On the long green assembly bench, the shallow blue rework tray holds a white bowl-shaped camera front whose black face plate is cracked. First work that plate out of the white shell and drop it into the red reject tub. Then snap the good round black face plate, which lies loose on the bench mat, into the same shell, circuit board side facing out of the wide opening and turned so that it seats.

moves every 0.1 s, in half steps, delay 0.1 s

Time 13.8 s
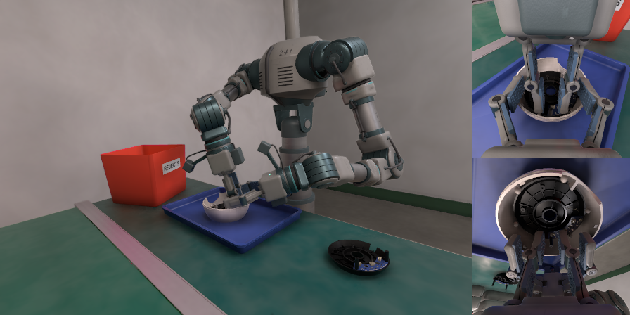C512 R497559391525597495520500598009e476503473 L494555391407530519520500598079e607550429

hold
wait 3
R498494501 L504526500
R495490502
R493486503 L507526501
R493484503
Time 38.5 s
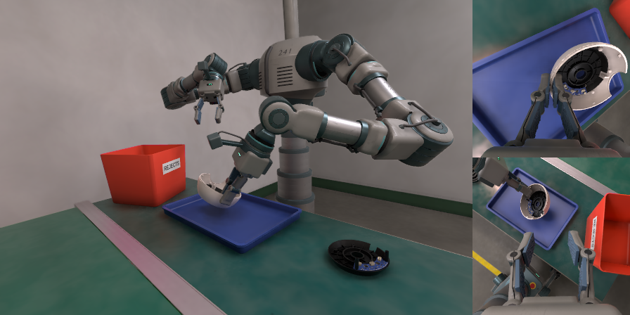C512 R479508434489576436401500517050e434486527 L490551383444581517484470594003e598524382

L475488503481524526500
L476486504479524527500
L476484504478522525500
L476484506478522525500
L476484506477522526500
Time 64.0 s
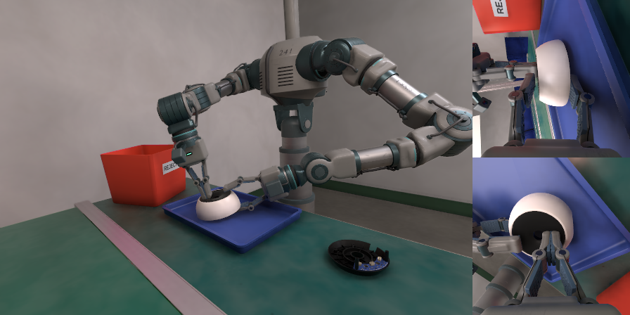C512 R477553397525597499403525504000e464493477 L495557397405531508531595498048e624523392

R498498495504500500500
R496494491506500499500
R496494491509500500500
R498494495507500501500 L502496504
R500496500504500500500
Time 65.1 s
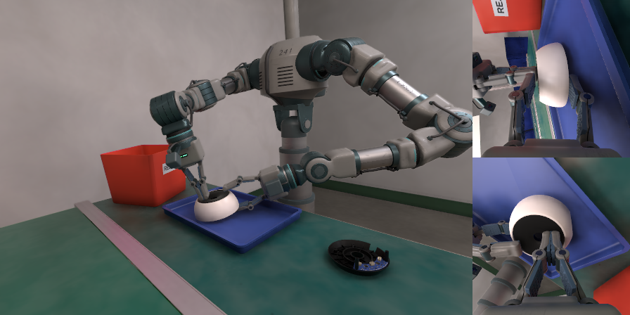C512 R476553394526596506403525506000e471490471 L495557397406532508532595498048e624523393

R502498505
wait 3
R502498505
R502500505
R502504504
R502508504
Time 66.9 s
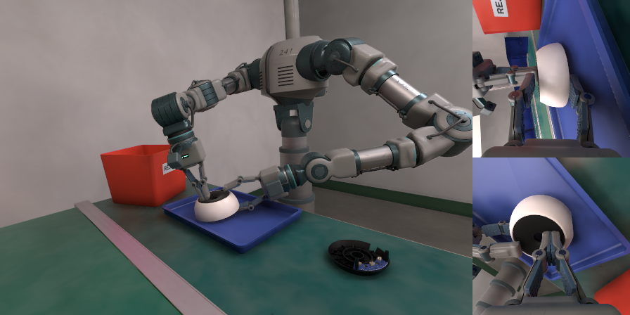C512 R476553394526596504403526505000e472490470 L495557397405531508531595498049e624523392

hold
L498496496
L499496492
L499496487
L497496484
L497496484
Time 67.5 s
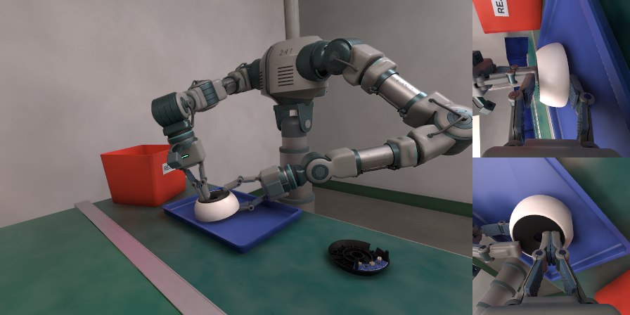C512 R476553394526597504404526505000e472490470 L495557396405531508531595499049e624522390

R503534507 L497496488
R501528508
R501518508
R501506506
R500490509
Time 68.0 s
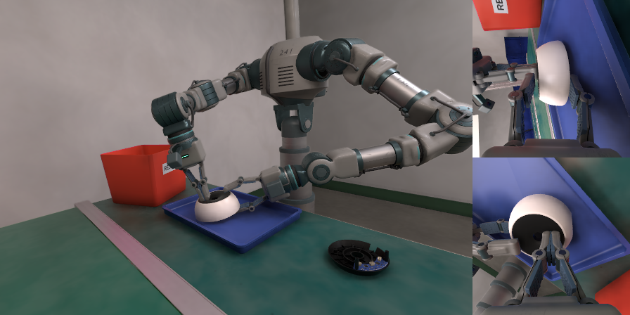C512 R476553394526597504403526505000e472490470 L495557395406532508532595499048e624521390

R500472511499500503500
R501460513493500503500
R502460523485502505500
R504466533476504506500
R506474541467504509500
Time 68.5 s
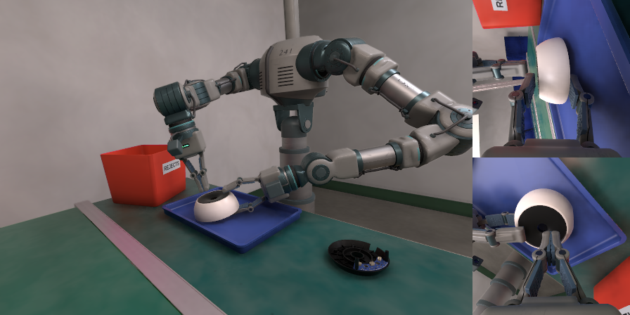C512 R476546397522597497403522505000e458490481 L495557394405532508532595499048e624521390

R505478546461504511500
R506480548461504511500
R507480545461504511500
R509480544461506511500e466526584
R510480546461506511500e474530582
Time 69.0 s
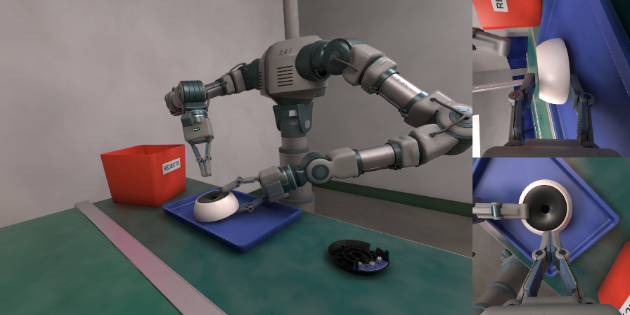C512 R478541408511592462401513502000e442495506 L494557394406532508532595498048e624521390

R507480545461504511500
R507480545461504511500
R506480543461504511500
R507482541465504509500
R505486531473502508500
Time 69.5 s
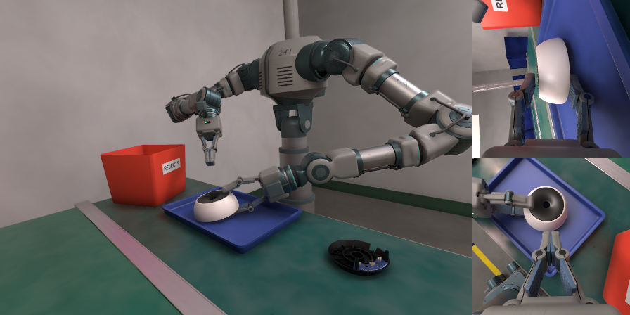C512 R480535420500573431400503504000e439503528 L495557394406532508532595498048e624521390

R503490521483502506500
R500494511491502504500
hold
R501498502500500500500
hold
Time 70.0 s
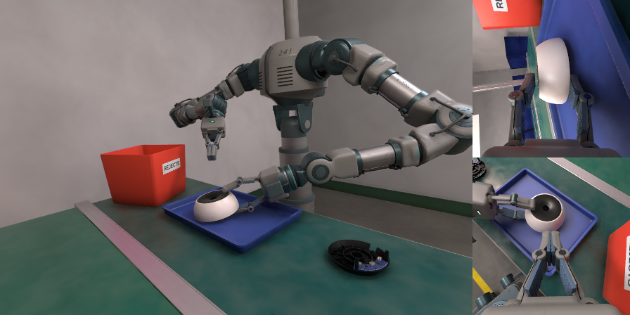C512 R480534424497564423400500505000e440506533 L495557394406532508532595498048e624521390

hold
L499494503
L499490503500498504500
L499484503501498506500
L499480503500496509500
L497478503501496513500
L497476503502496514500
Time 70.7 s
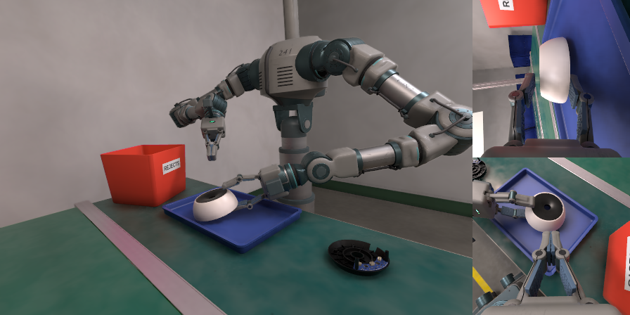C512 R480534423497564424400500505000e440506532 L494554394404527506527596499048e625523393

L496474500502494514500
L494474501503494516500
L494474501501496517500
L494476501500496515500
L495482502501496513500
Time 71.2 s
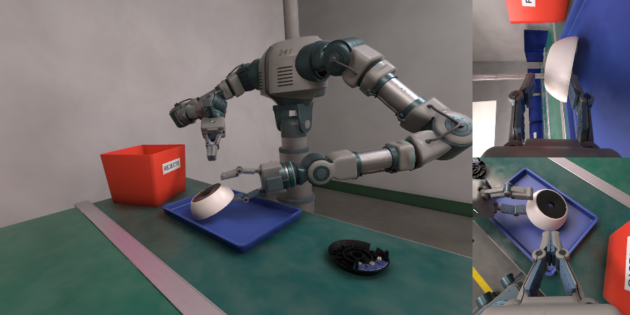C512 R480534424497564424400500505000e440506533 L493548394401512502512599502048e625527397

L497486503501498508500
hold
hold
hold
L498494501502498504479
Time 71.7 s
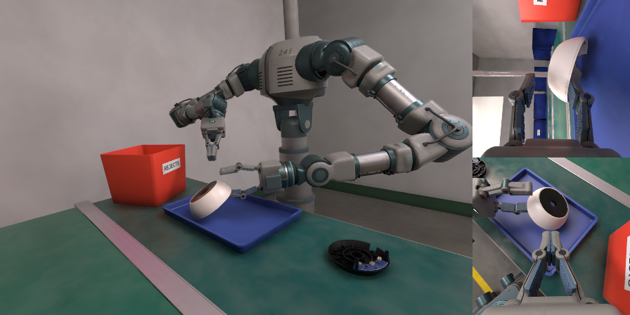C512 R480534424497564424400500505000e440506532 L492546394400508501508600503048e625528398

L494492501501498506500
L490490502500498509500
L490486502500498511500
L490484502503498512500
L490484502502498510500
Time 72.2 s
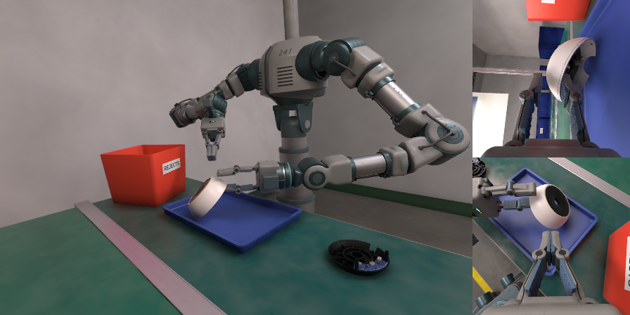C512 R480534424497564424400500505000e440506532 L490543394400499499499600505027e623530399

L492488501501500506500
L495492502500500504500
L496494502
hold
hold
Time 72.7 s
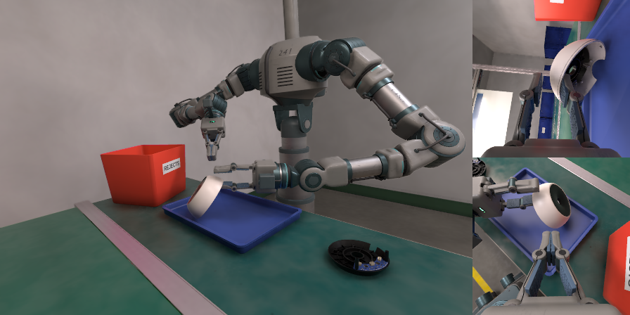C512 R480534424497564424400500505000e440506532 L488542394400495499495600505027e621531399

hold
L499498503499500503487
hold
L497498503500500504500
L495498504500500504500
L495498504500500504500
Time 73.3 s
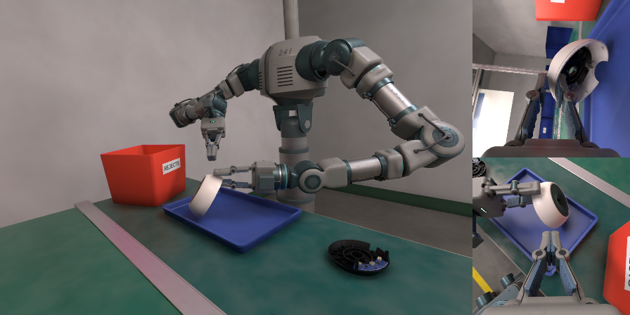C512 R480534424497564424400500505000e440506532 L487542394400493499493600505014e620532399

L497498503
hold
L499496503
hold
hold
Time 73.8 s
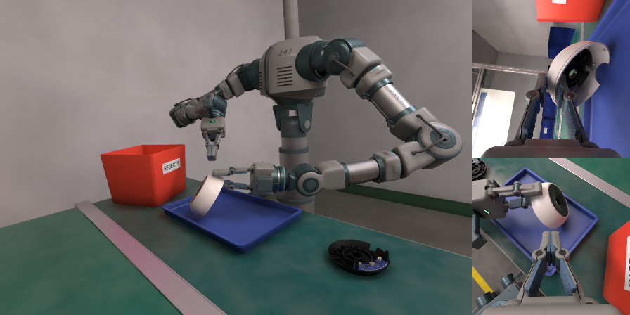C512 R480534424497564424400500505000e440506532 L487542394400491499491599505014e619532399

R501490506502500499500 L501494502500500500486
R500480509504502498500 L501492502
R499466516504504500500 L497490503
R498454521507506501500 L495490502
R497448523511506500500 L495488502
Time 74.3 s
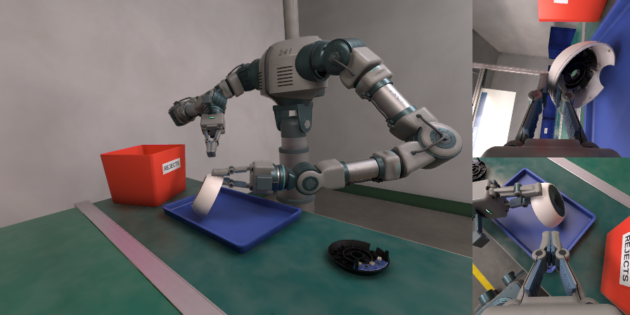C512 R480529426495567426400500507000e438502532 L486541394400491499491599505008e619533399

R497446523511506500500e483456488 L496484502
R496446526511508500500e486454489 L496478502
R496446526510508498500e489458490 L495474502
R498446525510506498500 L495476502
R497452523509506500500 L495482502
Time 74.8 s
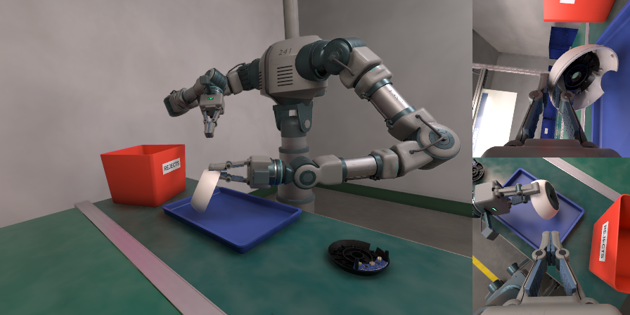C512 R479515432491573433401501513000e435491529 L485537394400492499491600505008e618533400

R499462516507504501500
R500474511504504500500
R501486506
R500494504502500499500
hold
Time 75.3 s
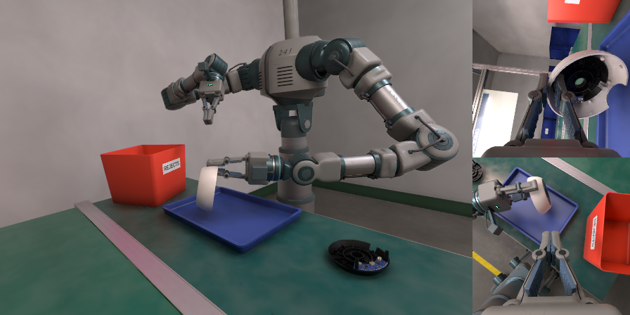C512 R479508435489577437401500517000e434487527 L484535394400491499491599505009e618533400

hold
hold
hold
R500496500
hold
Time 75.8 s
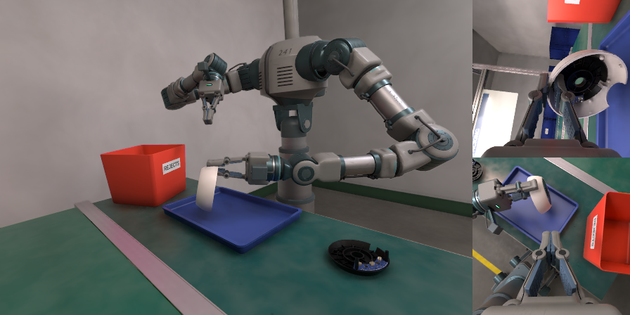C512 R479508435490577437401500517000e434486527 L484536394400491499491599505008e618533400

hold
hold
L501496502504500498500
L499496498509502496500
L500494496516502493500
L499496492523502487500
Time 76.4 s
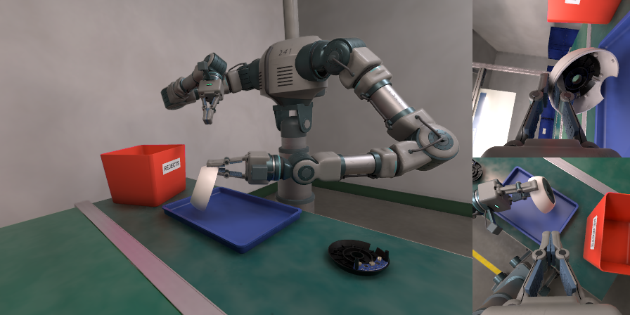C512 R478508434490577437401500516000e434486527 L484535393400494499493599510007e618533399

L499496487530502484500
L498496486536502482500
L498496486537502481500
L498498486536500482500
L499500487535500480500e488496488
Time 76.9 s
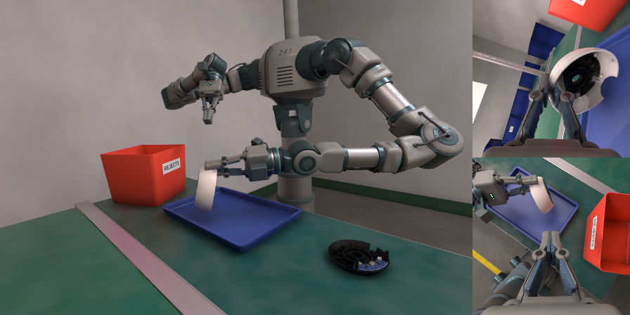C512 R478508434490577437401500516000e434486527 L483535389400509502509591540007e617531396

L497502488537498479500e486498489
L497502488537496479500e484504494
L500504489535494480500
L501506488535494480500
L501506488535492480500
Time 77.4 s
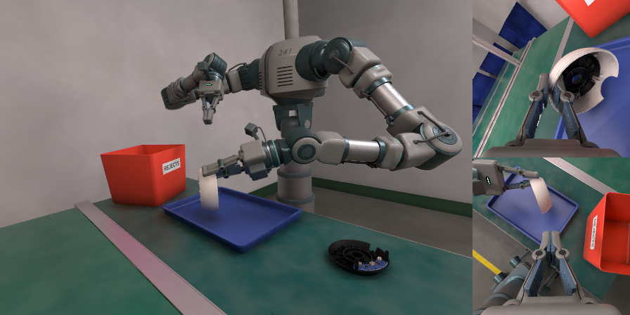C512 R478508434490577437401500516000e434486527 L483537385404527505523569568007e614531394

L500508491534490478500
L501508493534490478500
L503508492532490479500
L506508493532488479500
L506510493531486477500
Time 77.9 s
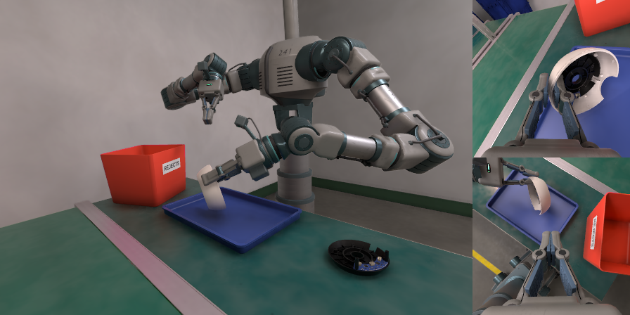C512 R478508434489577437401500516000e434486527 L483540382410543508527539588007e609533394

L506512495531484477500
L507512497531484477500
L510512498529484478500
L510512498529482478500
L511514500529480476500
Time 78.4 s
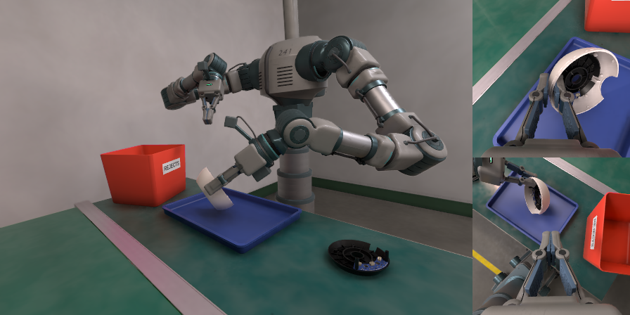C512 R478508434489577437401500516000e434486527 L485544380419558511517506598007e604533392

L513514499527480477500
L513512500527480477500
L514512502526478475500
L515512504524478476500
L517512503524476476500
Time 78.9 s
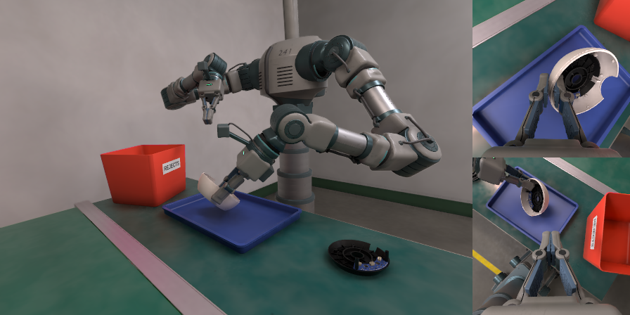C512 R478508434489577437401500516000e434486527 L489549380431572513496478598007e600534391

L517510503524474476500
L517508503522474475500
L518508505520474476500
L519508507520474476500
L518508510519474474500
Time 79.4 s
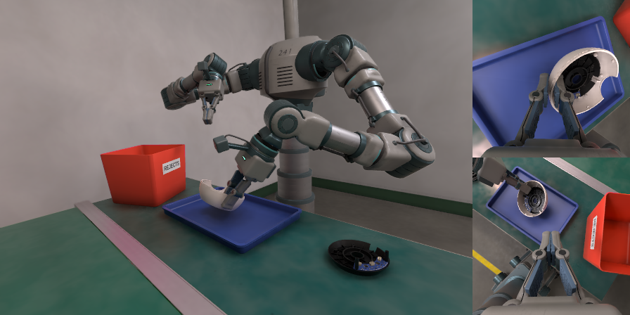C512 R478508434490577437401500516000e434486527 L493553380445582515466462586007e596534391

L518506510517472475500
L518504510515470476500
L518502511515470476500
L518502511515472476500
L516502510512474477500e476506504
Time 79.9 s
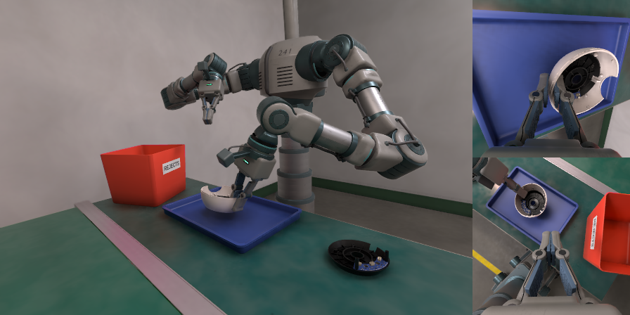C512 R478508434489577437401500516000e434486527 L498555383461591516436461566007e592534390

L513500509509478481500
L510498507507484486500
L507498506505490491500e494492492
L504498505502494495500e498492490
hold
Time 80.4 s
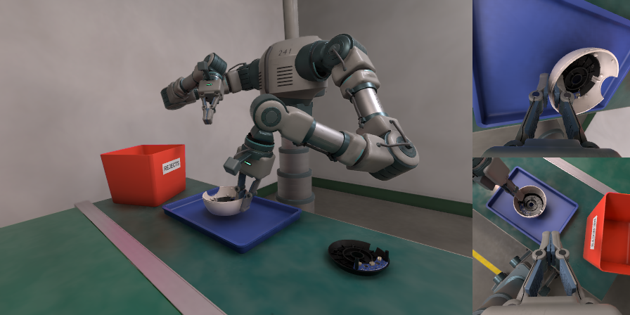C512 R478508434490577437401500516000e434486527 L501556384471594518422466552007e589534390

hold
hold
hold
L501500502
L501504502
L501508502
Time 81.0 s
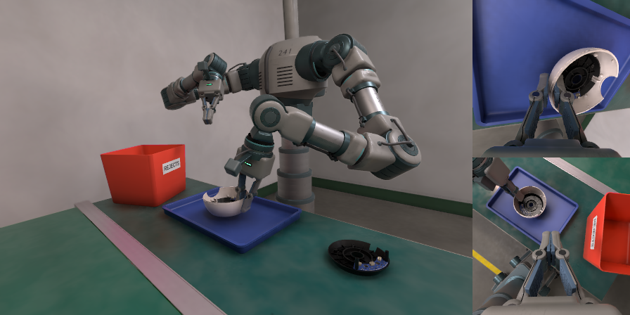C512 R478508434490577437401500516000e434486527 L501557384472594518421467552007e589534390

L501510502
L500512504
L500510504
L501508502
L503506501
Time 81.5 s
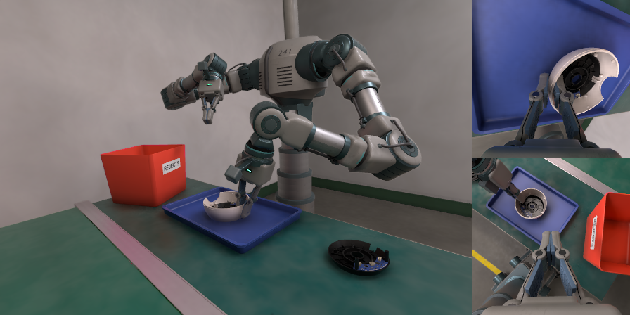C512 R479508434489577437401500516000e434486527 L501560384471594517422466552007e590535391

L501506502
hold
hold
R500500496501504497500 L501502502499500498511
R500502491502508495500 L501498502
R500506485505514491500
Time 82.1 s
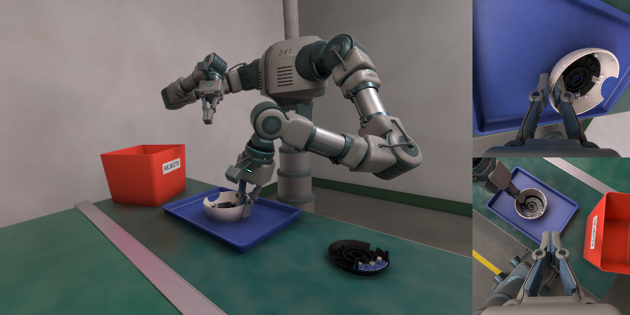C512 R478509434489577438402501518000e434487525 L501560384471594517421467552015e590535391

R502508479508520490500
R504510474509524487500 L505488502
R503512468510528484500 L506480499
R502514466512530483500 L507472497
R503514468512530483500 L507468497e502482481
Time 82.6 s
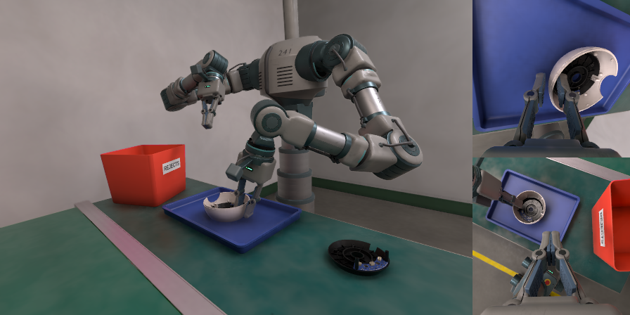C512 R479512426487584447409511539000e438488513 L501558384472594517421467552018e590534390

R503512468511530482500 L509464496e506472471
R503512468511530482500 L509462496e505474473
R503514468512530483500 L508470499e502482481
R502514471510526484500 L504478500e501484484
R501506484507516490500 L503488501
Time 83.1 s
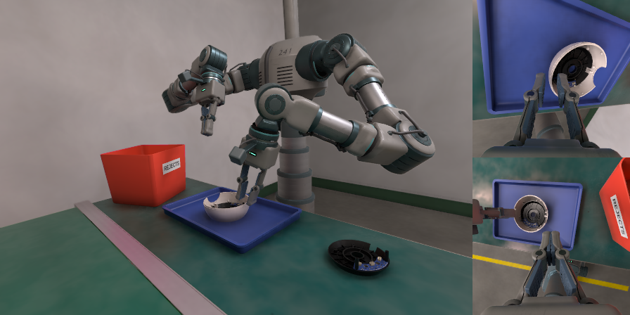C512 R479517416489592461426518564000e444490500 L504550382472594517421467552018e592528384

R501500497
hold
hold
R501504488503512492500 L500494504498504505540
R503510472509526485500 L500494504493508510540
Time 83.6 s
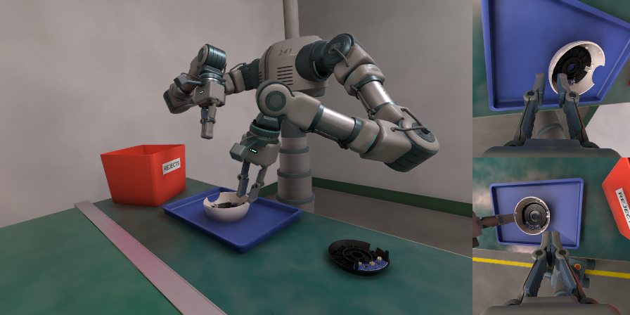C512 R479518415490593464430519569000e445491498 L504549382471594517422467552018e593528383

R504512465512530483500 L500492504488512517540
R504512465512530483500 L498490505484516523540
R503512468511530482500 L497488508480522529540
R503512468511530482500 L498486510476526533526
R502514466512528483500 L498484510475526536500
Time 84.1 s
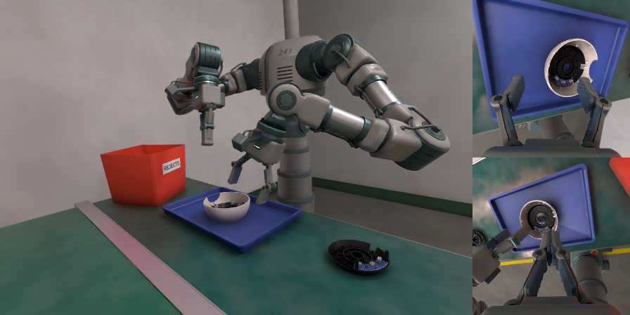C512 R480522405498597477456520588000e453492487 L503547383455589510438461569094e603527385

R502514466512528483500 L496486511475526536500
R504514470510530484500 L496486511475526536500
R508516474510530482500 L496486511476524535500
R511520480510530482500 L497488512476526535500
R513524485512530483500 L497492512475526536500
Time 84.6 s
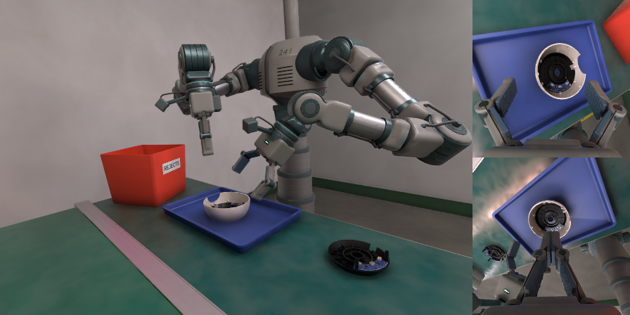C512 R481527396510599488484513598000e461492479 L502544386430572504470466589096e618526391

R516528493512530483500 L497496512475526536500
R519532498510528484500 L498500514475526536500
R522538499509524485500 L497504517475526536500
R524544500508520488500 L496506520476526535500
R526544499505516491500 L497504517477524532500
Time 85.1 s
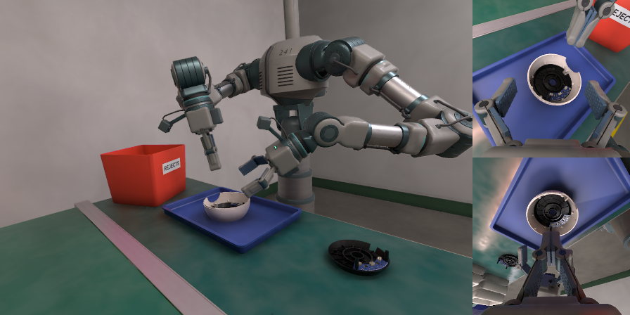C512 R486537393522597495511503599000e468497476 L501545389412547510502484599096e628522394

R524542500502510495500 L499502512479520527500
R518532501501504497500 L500500509485514520500
R512520501502502499500 L499498507491508513500
L500496504496504506500
R503500503 L500496504
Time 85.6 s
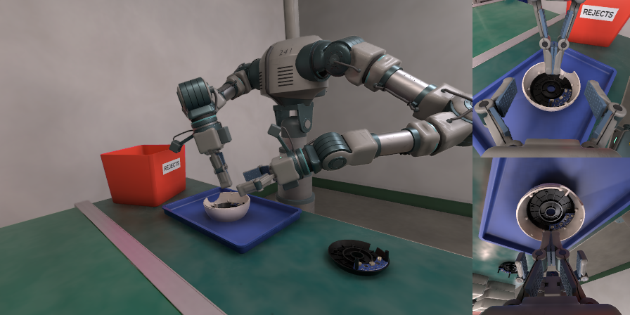C512 R491547393526597496518499598000e471501475 L501546391407532516517500598096e630516390

hold
hold
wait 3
L500494504
hold
hold
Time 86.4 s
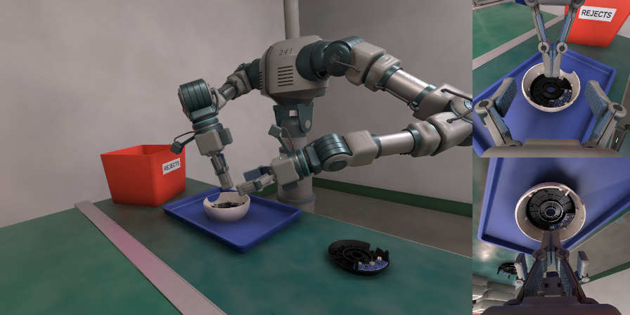C512 R491547393526597496518500598000e471501475 L501546391407531517518500598096e630516390

hold
R491502504 L491502504500500500483
R481508506498502501500 L481508506500502500500
R470514507 L472516511
R466520507500502500500 L466520513498502501500
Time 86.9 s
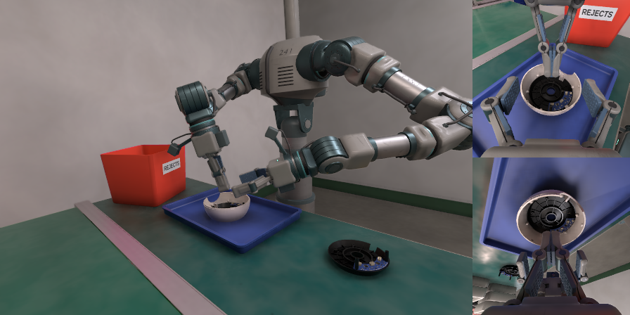C512 R487549393525597495519500598000e470501476 L497548392407531518519500598079e626520391

R469524505 L474522510
R480528505 L485520507
R491528504 L495520504
R500528504 L500518504
R503522503 L502512504
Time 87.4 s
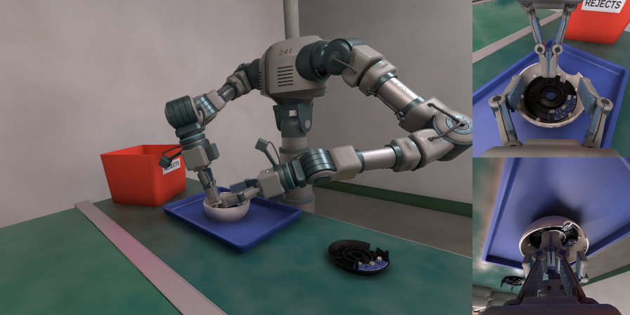C512 R482557394525597495519500598000e470503477 L493554392406531518519500598079e622526393

R503516503 L502512504
R501510502
R501506502
hold
hold
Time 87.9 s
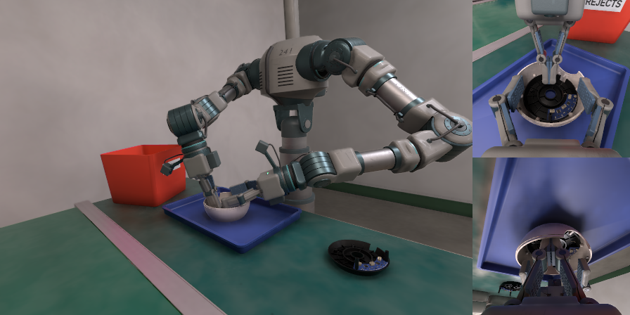C512 R483560394525597495519500598000e471504477 L493555392406530518519500598079e622526394

hold
R498502501
R498506501
R501506502
R501506502
R499508503
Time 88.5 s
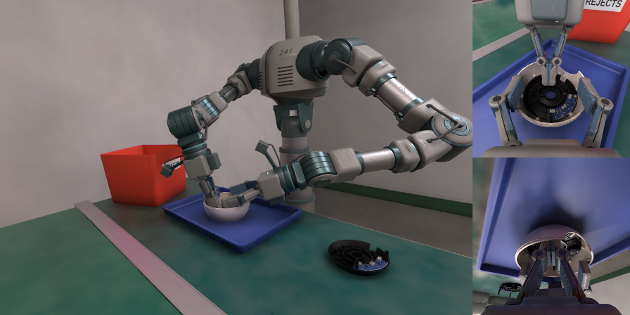C512 R483561394525597495519500598000e472504476 L493555392406530518519500598079e622526394

R499512503
R499514503
R499518503
hold
hold
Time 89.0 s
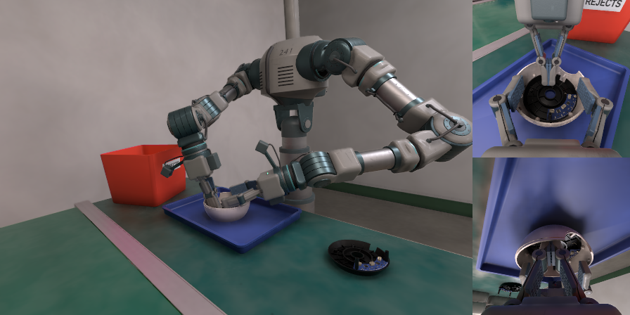C512 R483561394525597495519500598000e472504476 L493555393406530518519500598079e622526394

R501508502500502500500
R502498504
R505484502
R507470501
R504472500 L503508503499502498500
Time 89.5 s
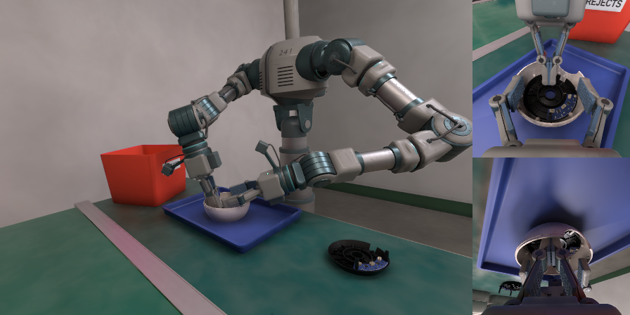C512 R483559393525597495520500598000e471504477 L493555392406530518519500598079e622526394

hold
hold
hold
R513488500500500500518
R528480498
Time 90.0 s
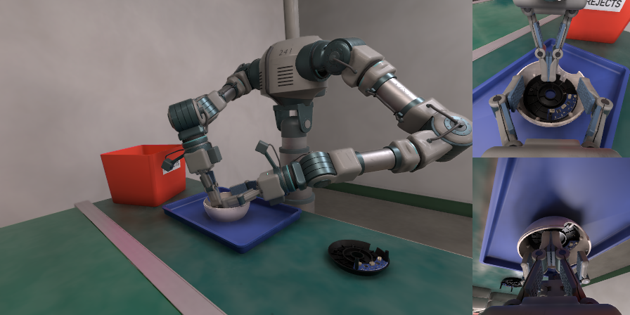C512 R484557393525597495520500598002e471503477 L493555392407530519519500598079e622526394

R540480497
R545488497
R540496497
R531504497
R521512497
